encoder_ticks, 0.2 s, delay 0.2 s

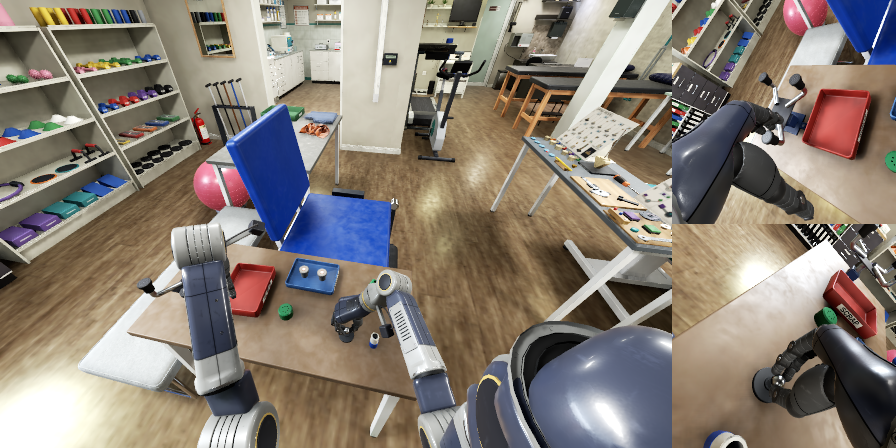R joints 34 11 -23 83 41 -86 -80, 431 -184 837, 0 0 -100, 36 93 0, 11, tips 15 33 124, 24 59 126, 6 59 125, -10 40 59, -21 40 54. L joints -40 43 27 94 -38 -97 17, 548 101 1078, 0 0 -100, -94 -34 0, 96, tips 15 12 123, 21 -106 124, 4 -106 125, -13 -107 122, -28 -104 102. Torso joints 686. Base. Camera 113 -31 1557, 71 -26 -65, -35 -94 0
2436,2176,1782,2991,2511,1065,1138,11,15,33,124,24,59,126,6,59,125,-10,40,59,-21,40,54,1595,2536,2351,3120,1618,949,2243,96,15,12,123,21,-106,124,4,-106,125,-13,-107,122,-28,-104,102,686,0,0,2048

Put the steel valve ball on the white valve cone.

2501,2236,1792,3041,2530,994,1220,0,16,45,120,23,53,123,6,53,123,-10,41,57,-22,41,51,1595,2537,2351,3120,1618,949,2243,96,15,12,123,21,-106,124,4,-106,125,-13,-107,122,-28,-104,102,686,0,0,2048
